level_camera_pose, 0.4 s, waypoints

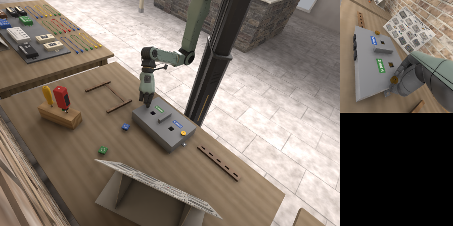R 4 754 802, 0 100 -7, 3 -7 -100, 17, tips 19 30 149, 20 82 150, 8 52 89, -13 48 80. Base. Camera 835, 12 71 70, 99 -17 0
R501688451500600493503493400017t500500500i500500500m500500500r500500500 B500500500

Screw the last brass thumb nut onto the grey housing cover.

R501688451500600493503493400009t500507499i501495500m500500499
